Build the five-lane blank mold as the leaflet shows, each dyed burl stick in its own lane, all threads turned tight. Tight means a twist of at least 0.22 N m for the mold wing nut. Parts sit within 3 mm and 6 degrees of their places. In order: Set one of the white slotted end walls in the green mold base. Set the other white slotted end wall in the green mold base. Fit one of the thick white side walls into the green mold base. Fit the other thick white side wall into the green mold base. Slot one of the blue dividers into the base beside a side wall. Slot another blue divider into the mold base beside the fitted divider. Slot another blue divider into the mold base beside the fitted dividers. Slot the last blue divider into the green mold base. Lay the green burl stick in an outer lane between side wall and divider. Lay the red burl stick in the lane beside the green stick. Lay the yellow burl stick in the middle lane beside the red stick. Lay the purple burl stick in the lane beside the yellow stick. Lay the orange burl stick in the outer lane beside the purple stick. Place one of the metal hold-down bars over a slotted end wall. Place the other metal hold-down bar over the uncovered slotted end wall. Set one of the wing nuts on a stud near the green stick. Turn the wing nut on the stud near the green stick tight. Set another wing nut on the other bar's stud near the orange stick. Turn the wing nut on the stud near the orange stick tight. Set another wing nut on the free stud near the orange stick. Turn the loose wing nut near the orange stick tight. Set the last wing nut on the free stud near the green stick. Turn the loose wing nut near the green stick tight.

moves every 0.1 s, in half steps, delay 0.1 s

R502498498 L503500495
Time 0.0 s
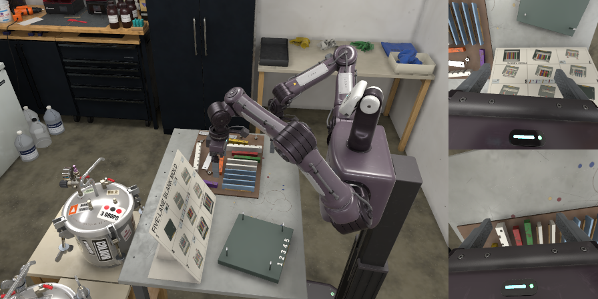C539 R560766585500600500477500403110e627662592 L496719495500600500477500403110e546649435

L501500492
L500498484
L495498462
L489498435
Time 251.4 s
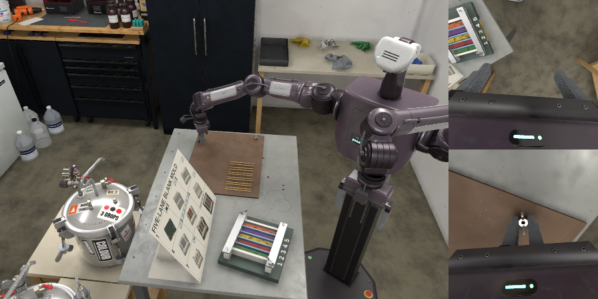C539 R472792627500600500471500596015e538693595 L592697415500600500575500433110e666626437

R506480499
R506470497
R506464499
R506470499
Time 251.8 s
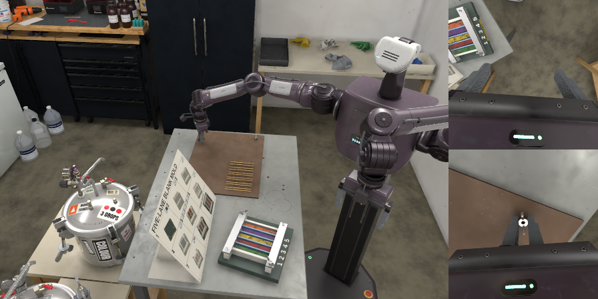C539 R472789627500600500471500596015e538691596 L592697415500600500575500433110e666626437

R506480497
R510490488
R520496473
R533498451
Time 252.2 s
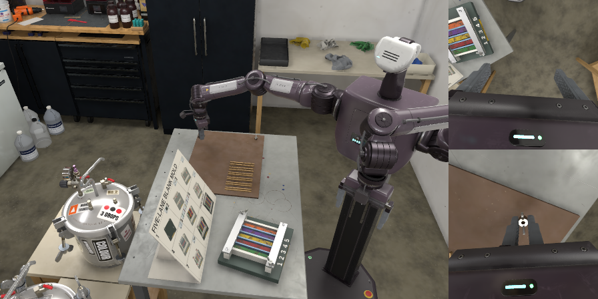C539 R472785626500600500471500596015e539690598 L592697414500600500575500433110e666626437

R546496429
R557494405500500500500
R566496387
R571498377
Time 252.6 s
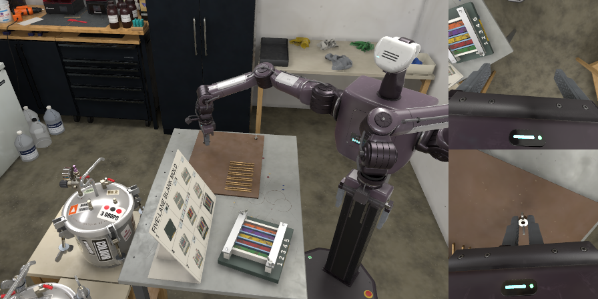C539 R481785611500600501472499596015e551687611 L592697415500600500575500433110e666626437

R574498370
R576500368
R576500370
R578498369e479506483
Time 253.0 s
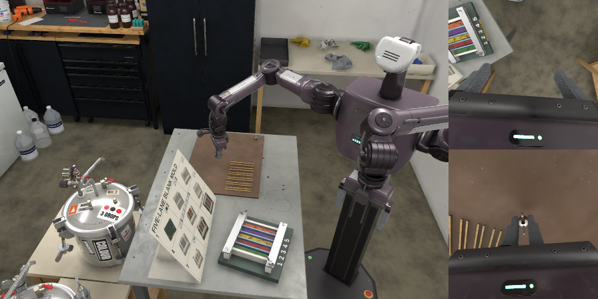C539 R496785583500600501472499596015e556687615 L592697414500600500575500433110e666627437

R578498369e466506473
R576492370e456504460
R576484372
R576474370
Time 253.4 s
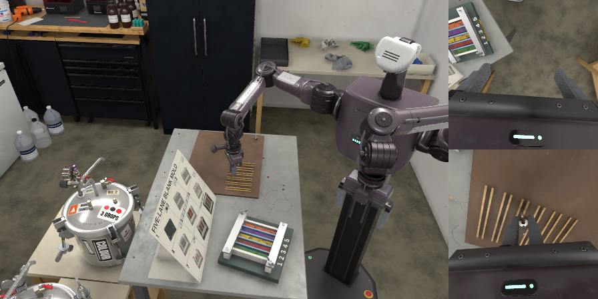C539 R513784553500600501471499596015e550688610 L592697415500600500575500433110e666626437

R576470372
R576474372
R576480372e432492382
R574480372e440490367
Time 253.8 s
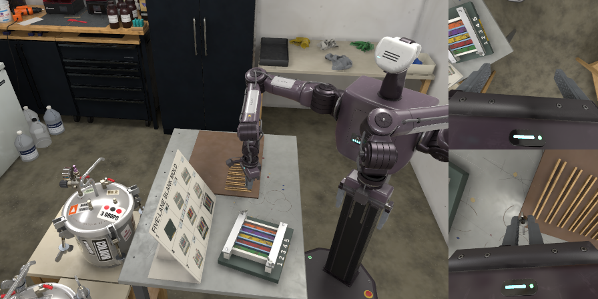C539 R529779524500600501471499596015e536687593 L592697414500600500575500433110e666626437

R576478372e457474355
R577478374e472460346
R572476380e490454350
R562480396e505462370
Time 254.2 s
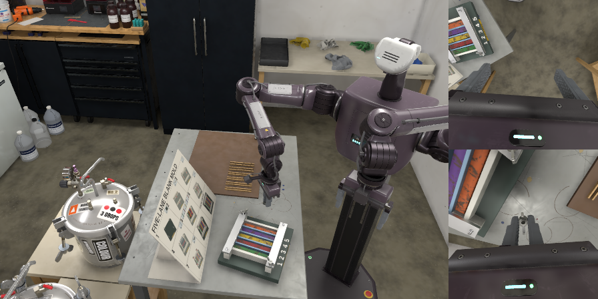C539 R545774496500600501471499596015e526681562 L592698414500600500575500433110e666627438

R550484416e513476397
R536484444e516478429
R522484469e514474458
R510488486e507482481
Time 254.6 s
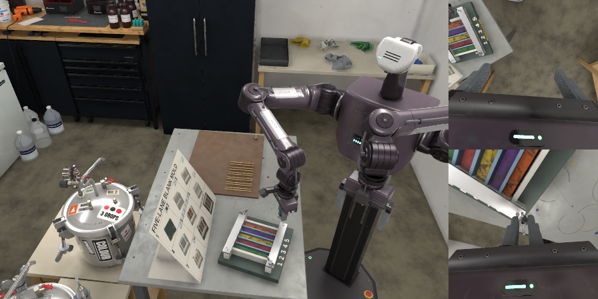C539 R556771476500600501471499596015e528674539 L592698414500600500575500433110e666626437

hold
R500498502
hold
hold
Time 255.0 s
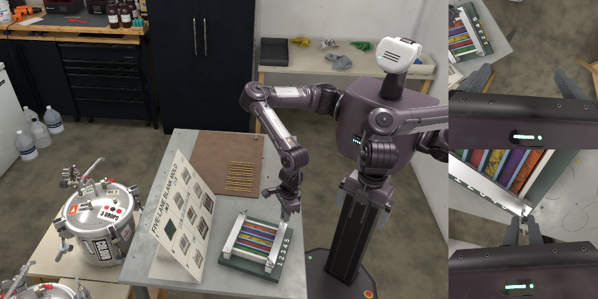C539 R557769475500600500471500596015e529672537 L592697415500600500575500433110e666626437

hold
hold
hold
hold
R501500504
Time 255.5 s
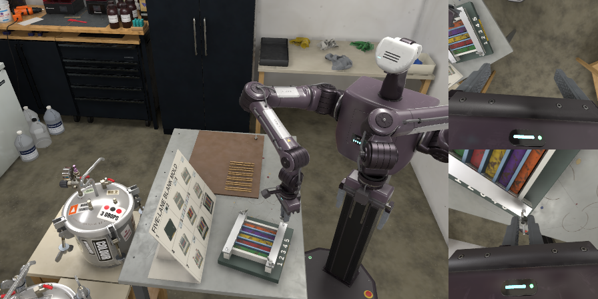C539 R556769474500600500471500596015e529672537 L592697414500600500575500433110e666626437

hold
R501500504
hold
hold
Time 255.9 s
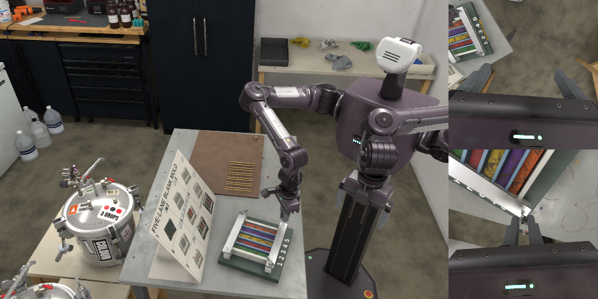C539 R556770475500600500471500596015e529672537 L592697414500600500575500433110e666626437

hold
R504502501
R504506501
R502508500
R502508500
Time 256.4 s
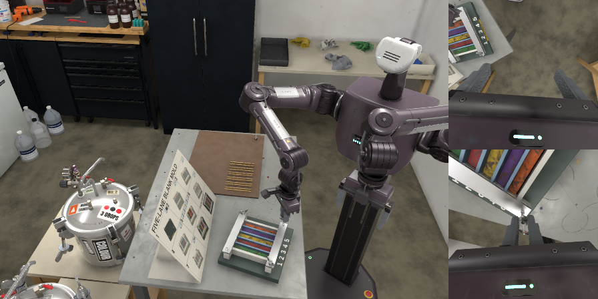C539 R556771475500600501471500596015e529672537 L592697414500600500575500433110e666626437

R502508502
R502508502
R502508502
R502508502
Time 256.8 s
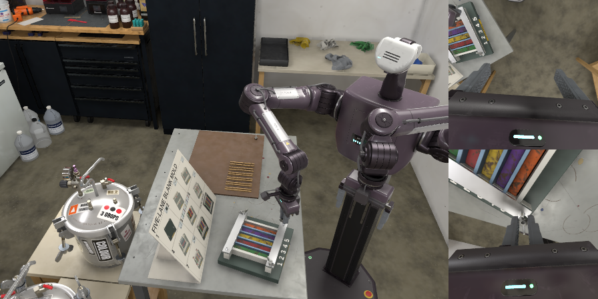C539 R556773475500600500471500596015e529673536 L592697414500600500575500433110e666626437

R502510502
R502510502
R502508502
R502508500
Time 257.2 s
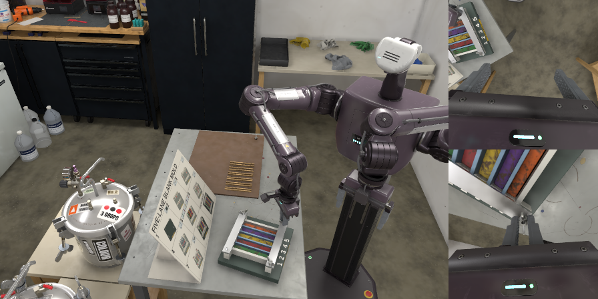C539 R556775475500600501471500596015e529675536 L592697414500600500575500433110e666626437

R502510500
R502510502
R502506502
R502498502
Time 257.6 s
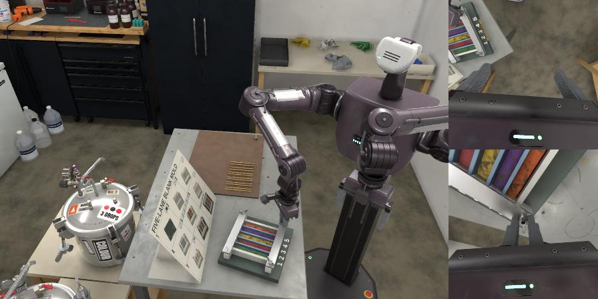C539 R556777475500600500471500596015e529676535 L592697414500600500575500433110e666626437

hold
hold
hold
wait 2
R502498502500550500500
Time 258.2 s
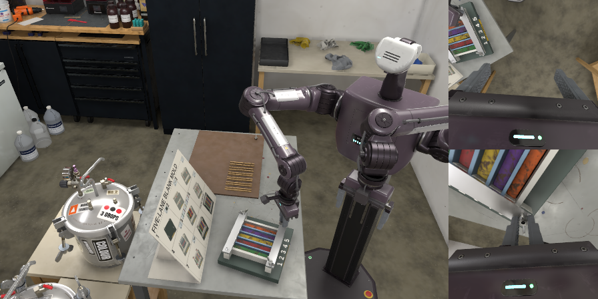C539 R556777475500600500471500596015e529676535 L592697414500600500575500433110e666626437

R502500502500600500500
R502500502500614500500e497520505
R502500502500616500500
R502500502500616500500
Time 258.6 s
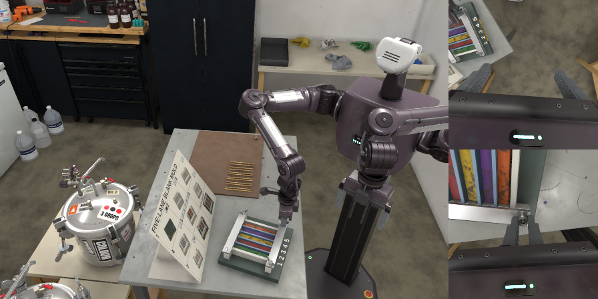C539 R556777475501600500530500595015e528679537 L592697414500600500575500433110e666627437

R502500502500616500500e497516505
R502500502500616500500e500496498
R502500502500616500500
R502500502500616500500e501506496
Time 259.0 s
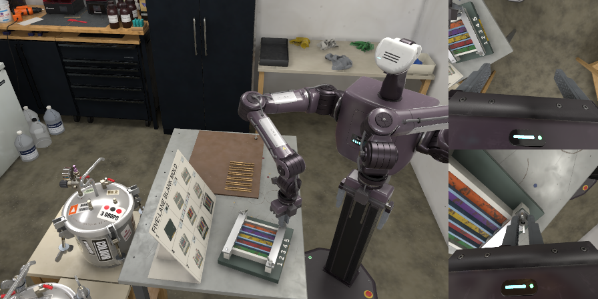C539 R556777475500600500593500537015e528682537 L592697414500600500575500433110e666627438

R502500502500608500529e503492492
R502500502500568500500
hold
hold
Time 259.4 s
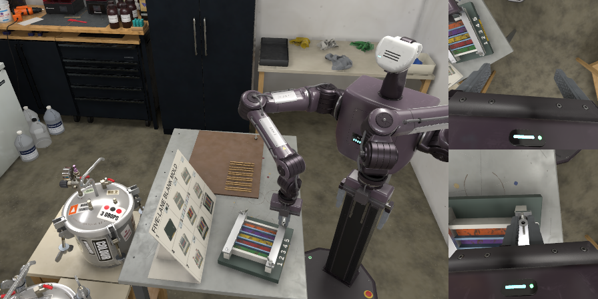C539 R556777475500600500594500465015e528681537 L592697414500600500575500433110e666626437

R502500502500500500500
R502498502
hold
hold
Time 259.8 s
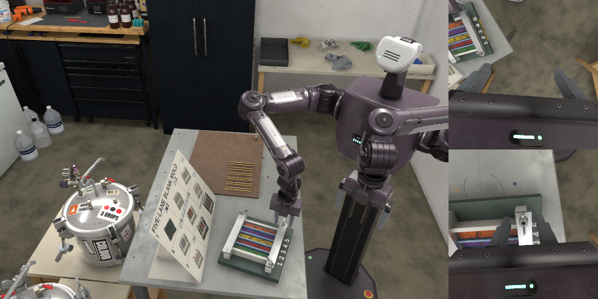C539 R556777475500600500593500463044e527681537 L592697414500600500575500433110e666626437

R507498503500498500500
R523498519500490500500
R539498531500480500500
R546500522500478500500
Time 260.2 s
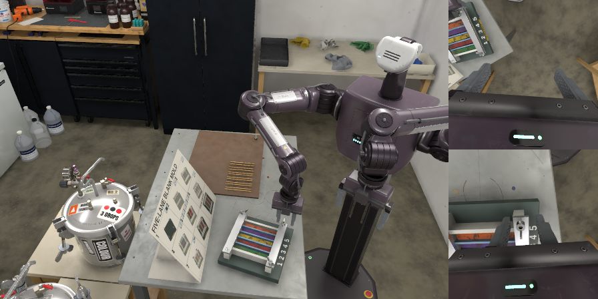C539 R559777477500600500595499468044e527681538 L592697414500600500575500433110e666626437

R547500503500480500500e508494471
R536498483500480500500
R523498466500480500500
R510498458500480500500
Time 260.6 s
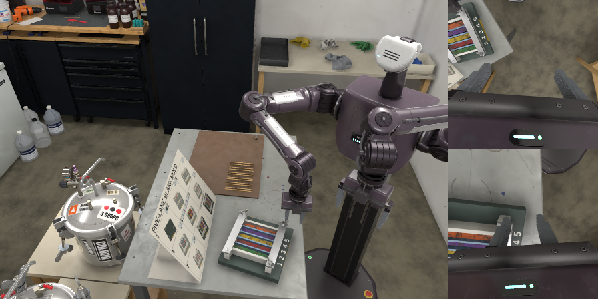C539 R567777477500600500599500484044e528681534 L592697415500600500575500433110e666626437

R496498460500478500500
R480498471498478500500
R466500487500480500500
R461500508500480500500
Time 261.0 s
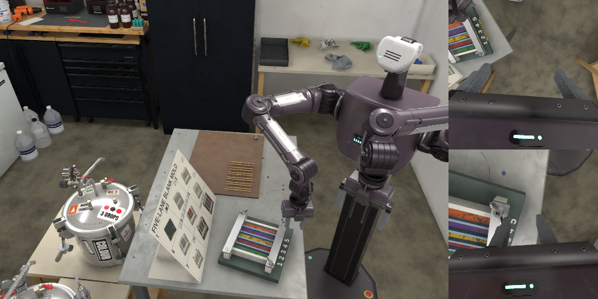C539 R565777469500600500600500500043e530680528 L592698414500600500575500433110e666626437

R461498526498480500500
R474498540498480500500
R487500550500480502500
R504500552500480502500
